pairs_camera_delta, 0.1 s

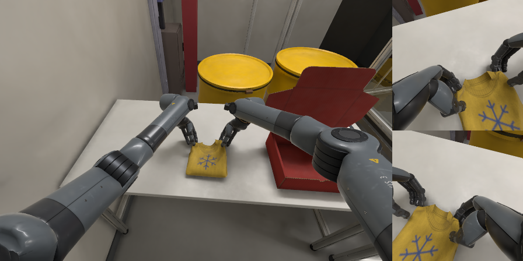R 122 56 797, -44 88 18, 8 -17 98, 29, tips 17 24 123, 26 70 124, 6 70 125, -15 70 121. L -11 51 807, 34 93 12, -7 16 -99, 29, tips 17 -24 123, 26 -70 124, 6 -69 125, -15 -70 121. Base. Head 7 46. Camera 668, 0 -70 -72

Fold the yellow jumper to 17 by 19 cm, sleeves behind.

R: position x=+1 y=-7 z=+3 rotation rx=+1.7 ry=+0.4 rz=-1.1 grip=+2 thumb thumb_x=+0 thumb_y=-1 thumb_z=+0 index index_x=+0 index_y=+1 index_z=+0 middle middle_x=+0 middle_y=+0 middle_z=+0 ring ring_x=+0 ring_y=+0 ring_z=+0 | L: position x=-1 y=-7 z=+3 rotation rx=+1.9 ry=-0.1 rz=+0.7 grip=+1 thumb thumb_x=+0 thumb_y=+0 thumb_z=+0 index index_x=+0 index_y=+0 index_z=+0 middle middle_x=+0 middle_y=-1 middle_z=+0 ring ring_x=+0 ring_y=+0 ring_z=+0 | base forward=+0 left=+0 turn_left=+0.0
